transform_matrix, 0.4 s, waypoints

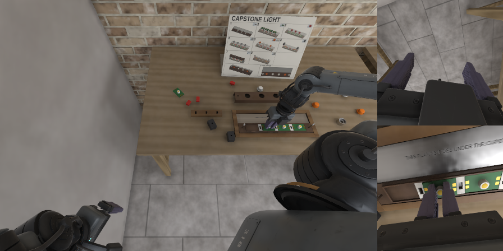R 112 -569 870, -1 7 -100, -78 -63 -4, 14. L 340 121 1077, 0 0 -100, 20 -98 0, 94. Base. Head -52 63. Camera 199 -49 1567, 28 -36 -89, -79 -62 0
right matrix: 0.631 -0.776 -0.010 0.112 -0.773 -0.630 0.072 -0.569 -0.062 -0.038 -0.997 0.870; gripper: 0.014
left matrix: 0.981 0.196 -0.003 0.340 0.196 -0.981 -0.002 0.121 -0.003 0.001 -1.000 1.077; gripper: 0.094
base: 0.000 0.000 0.000
head: -0.906 1.100

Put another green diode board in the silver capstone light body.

right matrix: 0.631 -0.776 0.001 0.112 -0.776 -0.631 0.002 -0.569 -0.001 -0.001 -1.000 0.866; gripper: 0.000
head: -0.904 1.100
